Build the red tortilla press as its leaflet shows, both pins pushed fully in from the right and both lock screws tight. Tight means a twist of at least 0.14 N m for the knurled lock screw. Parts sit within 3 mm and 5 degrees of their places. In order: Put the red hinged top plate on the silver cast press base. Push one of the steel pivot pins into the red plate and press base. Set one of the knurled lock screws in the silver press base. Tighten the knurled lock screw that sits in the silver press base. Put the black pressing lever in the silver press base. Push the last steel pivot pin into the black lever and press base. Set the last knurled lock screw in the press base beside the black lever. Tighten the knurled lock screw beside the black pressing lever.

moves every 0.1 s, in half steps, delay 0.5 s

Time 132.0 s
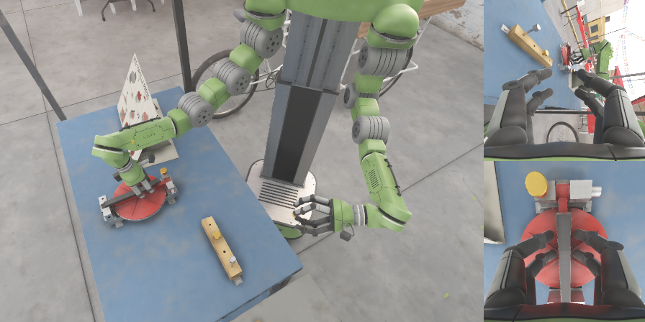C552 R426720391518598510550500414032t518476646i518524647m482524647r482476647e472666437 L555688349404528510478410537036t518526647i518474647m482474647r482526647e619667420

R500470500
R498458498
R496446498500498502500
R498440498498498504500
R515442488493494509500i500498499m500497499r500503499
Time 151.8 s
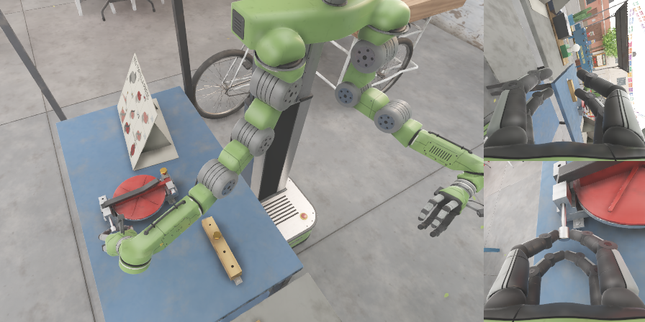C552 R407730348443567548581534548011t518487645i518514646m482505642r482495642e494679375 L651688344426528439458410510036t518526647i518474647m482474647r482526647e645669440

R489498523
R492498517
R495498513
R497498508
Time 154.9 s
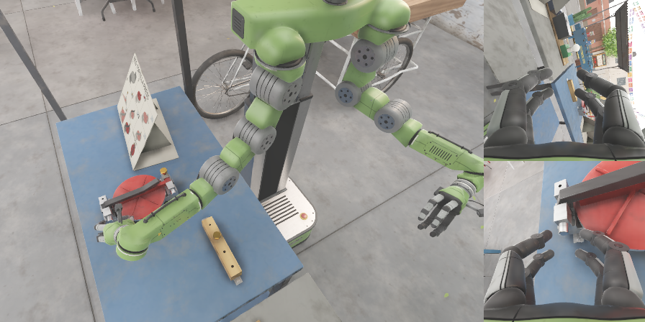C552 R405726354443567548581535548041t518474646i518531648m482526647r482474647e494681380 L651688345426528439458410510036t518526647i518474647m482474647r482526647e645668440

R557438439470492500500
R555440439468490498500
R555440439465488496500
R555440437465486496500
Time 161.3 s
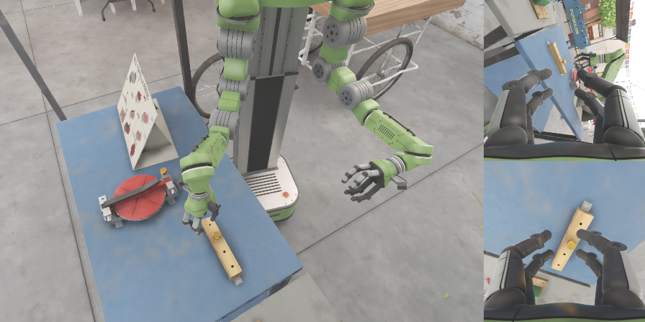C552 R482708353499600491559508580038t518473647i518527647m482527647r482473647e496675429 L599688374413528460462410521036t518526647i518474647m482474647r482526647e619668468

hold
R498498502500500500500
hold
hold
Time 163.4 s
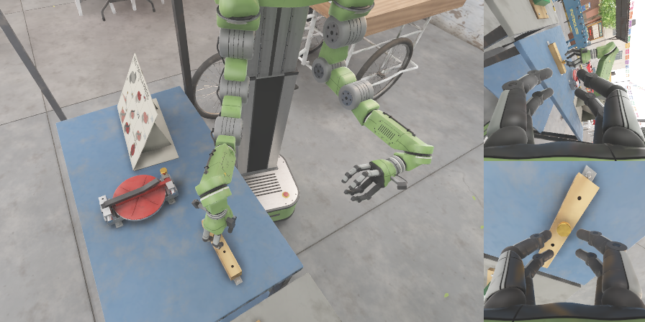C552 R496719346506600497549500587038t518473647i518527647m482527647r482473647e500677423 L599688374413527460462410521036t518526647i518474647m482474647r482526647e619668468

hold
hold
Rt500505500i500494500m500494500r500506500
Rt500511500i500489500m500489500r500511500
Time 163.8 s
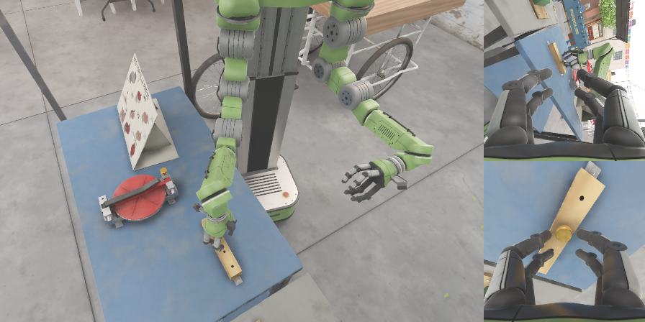C552 R497724346506600497549500587038t518473647i518527647m482527647r482473647e500679423 L599688374413528460462410521036t518526647i518474647m482474647r482526647e619668468

Rt500512500i500488500m500488500r500512500
Rt500504499i500494498m500494498r500506498
Rt500511495i500482492m500484493r500516493
Rt500522489i500468483m500472485r500528485
Rt500528485i500462478m500468480r500532480
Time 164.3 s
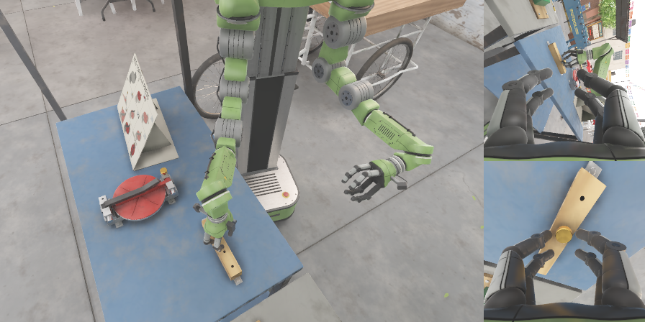C552 R497725346506600496550500587032t518476647i518524647m482524647r482476647e500680424 L599688374413527460462410521036t518526647i518474647m482474647r482526647e619668468

Rm500476485r500523485
Rt500529486i500461478m500475485r500525485
Rt500528486
hold
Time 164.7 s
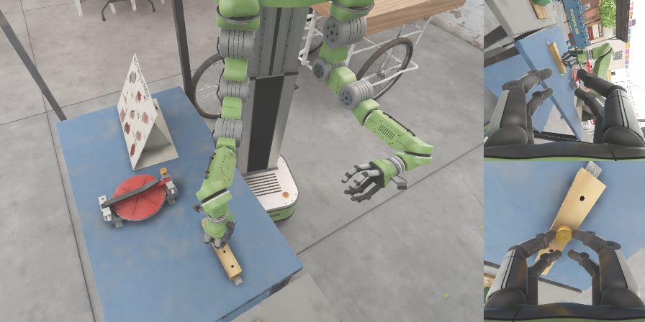C552 R497725346506600496550500587020t518482646i518518646m482508643r482492643e500680424 L599688374413527460462410521036t518526647i518474647m482474647r482526647e619668468

hold
R500488502
R500474502500498500500
R494458501500492500500
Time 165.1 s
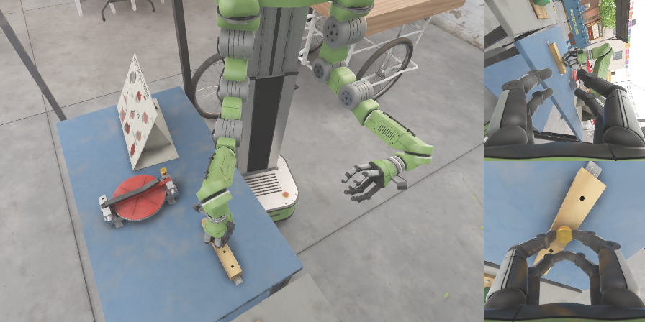C552 R497725346506600496550500587018t518483646i518517646m482505641r482495641e500680424 L599688374413527460462410521036t518526647i518474647m482474647r482526647e619668468

R484446500500484502500
R459446497500476502500
R437454493500468504500
R423462495500464504500
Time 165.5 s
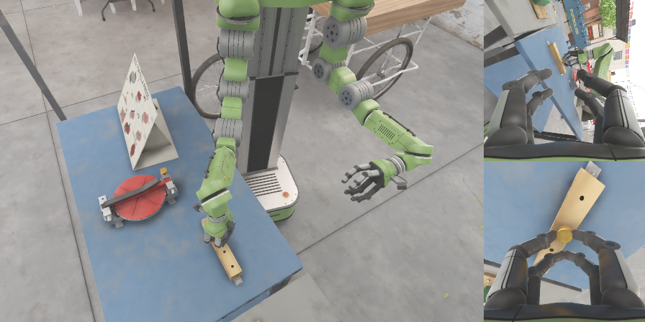C552 R497723346506600496549500587018t518484646i518518646m482505642r482495642e500679424 L599688374413528460462410521036t518526647i518474647m482474647r482526647e619668468

R415468498500464502500
R410474502500464502500
R406476505500464504500
R406478509498464504500
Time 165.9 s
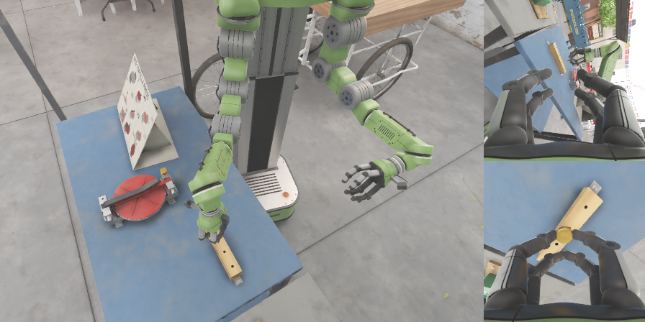C552 R490713345505600497536501593018t518484646i518518646m482505642r482495642e498673421 L599688374413527460462410521036t518526647i518474647m482474647r482526647e619668468

R407480513498464502500
R405482517500464502500
R406484521502464502500
R407488527500464502500
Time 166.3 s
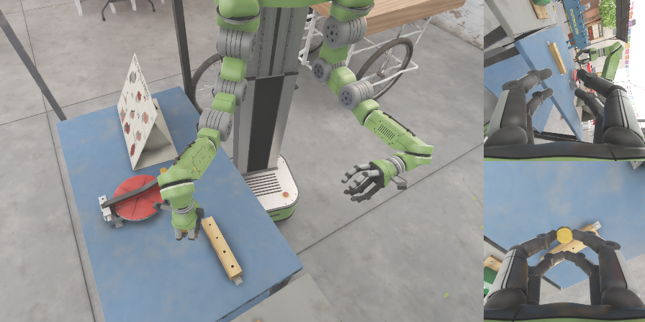C552 R471707345504600499509501600018t518484646i518518646m482505642r482495642e490664418 L599688374413528460462410521036t518526647i518474647m482474647r482526647e619668468

R409488531500466502500
R411488535500466502500
R412490538500464502500
R415494544502464502500
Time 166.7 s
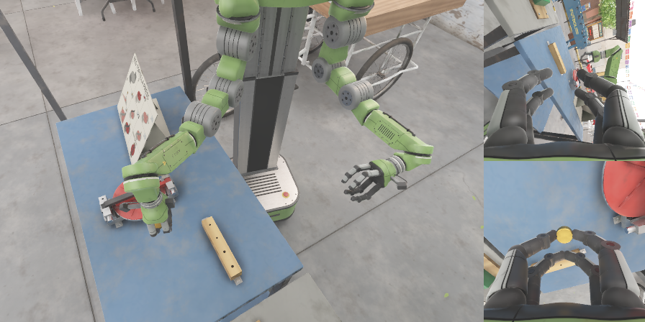C552 R450703347503600500482500598018t518484646i518518646m482505642r482495642e480657417 L599688374413528460462410521036t518526647i518474647m482474647r482526647e619668468

R417494546502464500500
R419498550500464500500e459488515
R422500553500464500500e460494521
R426504559502466500500e462494523
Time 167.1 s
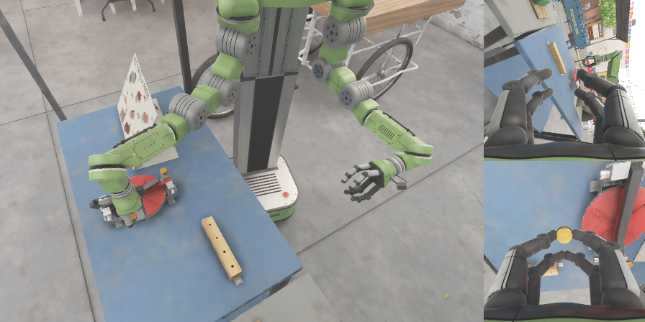C552 R430701354503600502456500590018t518484646i518518646m482505642r482495642e469651418 L599688374413528460462410521036t518526647i518474647m482474647r482526647e619668468

R431508562502466500500
R437518564502464498500i500460476m500475484r500525484
R445526561500466498500
R463532547500478500500
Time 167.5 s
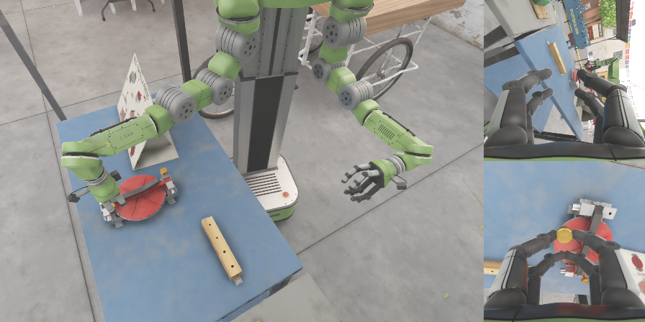C552 R411702364503600504433499574018t518484646i518518646m482505642r482495642e460646421 L599689374413528460462410521036t518526647i518474647m482474647r482526647e619668468

R483534528
R495518513
Re498518498
R502498502
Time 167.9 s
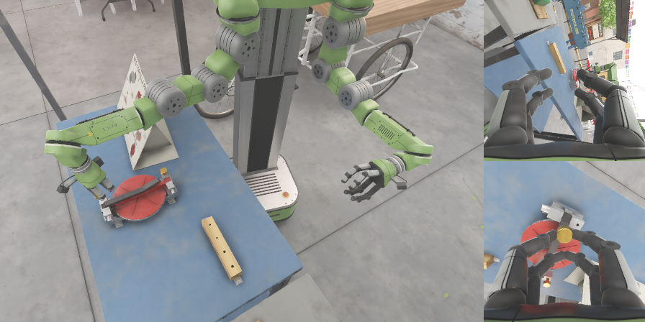C552 R396705377503600506416500554018t518484646i518518646m482505642r482495642e451644426 L599688374413528460462410521036t518526647i518474647m482474647r482526647e619669468

hold
hold
hold
hold
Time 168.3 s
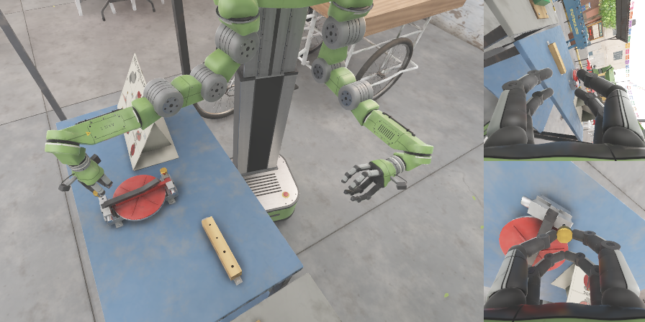C552 R392711382503600506412500548018t518484646i518518646m482505642r482495642e449647429 L599688374413528460462410521036t518526647i518474647m482474647r482526647e619669468

hold
R504496504
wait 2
R502498502
hold
R502500504
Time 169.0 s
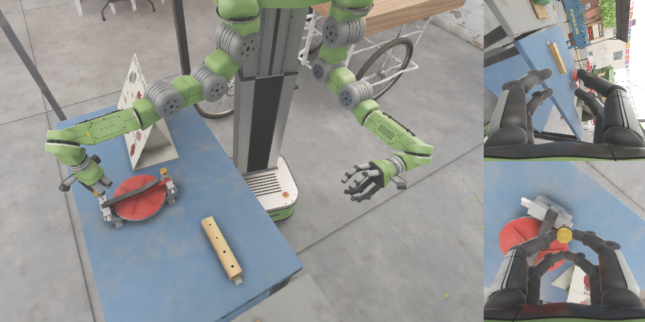C552 R392711382503600506412500548018t518484646i518518646m482505642r482495642e449648429 L599688374413528460462410521036t518526647i518474647m482474647r482526647e619669468

R503506506498498500500
R503510506
R502510504496500502500
R500508504
R500506504
R502506502
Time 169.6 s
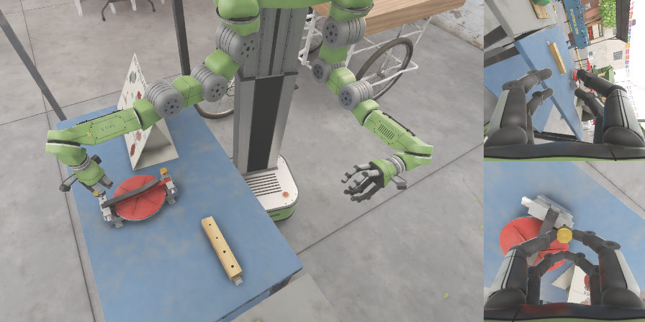C552 R392711382503600506412499548018t518484646i518518646m482505642r482495642e449649429 L599688374413528460462410521036t518526647i518474647m482474647r482526647e619669468

R502506502
R502504502500500500500
R502504504
hold
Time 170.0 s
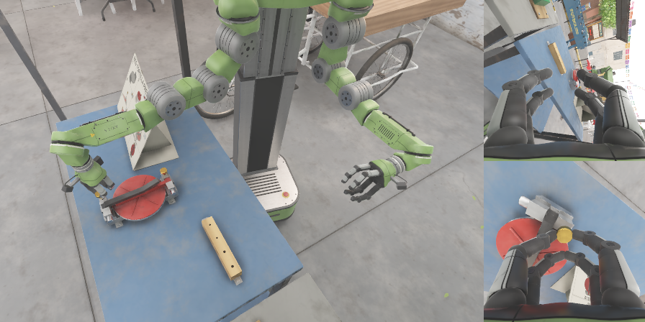C552 R392714382502600504412500548018t518484646i518518646m482505642r482495642e450651430 L599688374413528460462410521036t518526647i518474647m482474647r482526647e619669468

R500498502
hold
hold
R508498497500550500500
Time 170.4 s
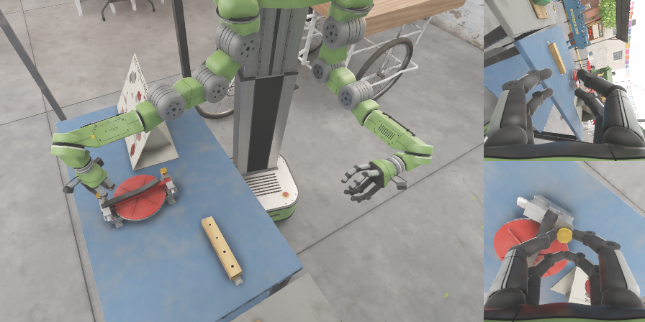C552 R392715382502600504412500548018t518484646i518518646m482505642r482495642e450652430 L599688374413528460462410521036t518526647i518474647m482474647r482526647e619669468

R513498492500598500500
R513498488500616500500
R509498487500618500500
R506498485500618500500
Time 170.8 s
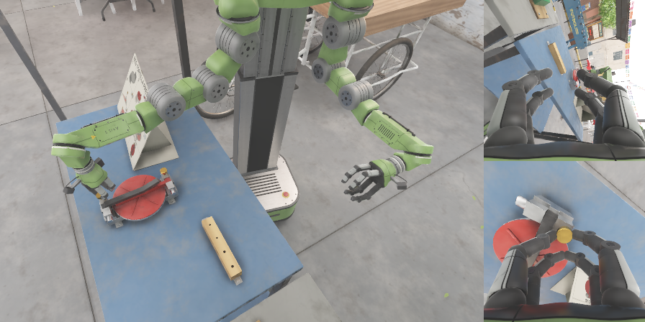C552 R392716382502600504412500548018t518484646i518518646m482505642r482495642e450652430 L599688374413528460462410521036t518526647i518474647m482474647r482526647e619669468

R502498486500616500500
R498498486498616500500
R494498487498618500500
R493498489500618500500
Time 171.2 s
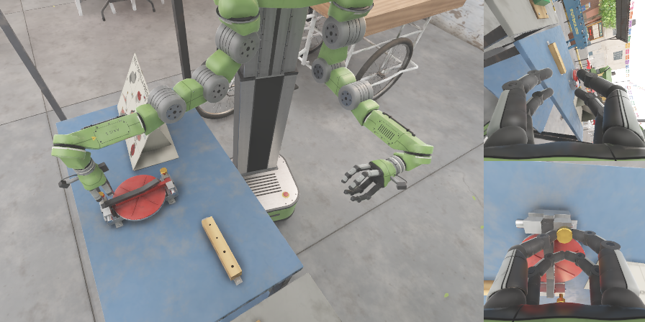C552 R394716381504600503453500588018t518484646i518518646m482505642r482495642e450655429 L599688374413528460462410521036t518526647i518474647m482474647r482526647e619669468

R489498491500618500500
R487498495500616500500
R488498497500618500500
R486500502500618500500
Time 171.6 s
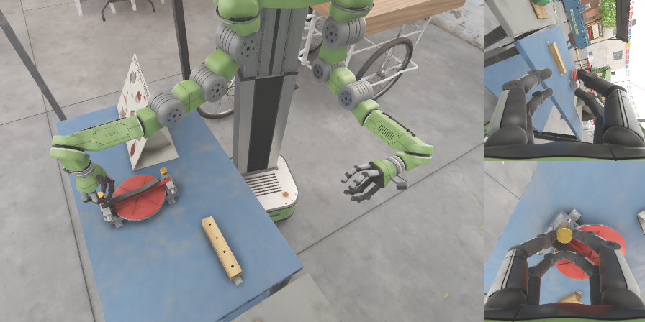C552 R394716377505600498539500592018t518484646i518518646m482505642r482495642e449658428 L599688374413528460462410521036t518526647i518474647m482474647r482526647e619669468

R487498506498618500500
R489498507498616500500
R489500511500618500500
R492498515500618500500
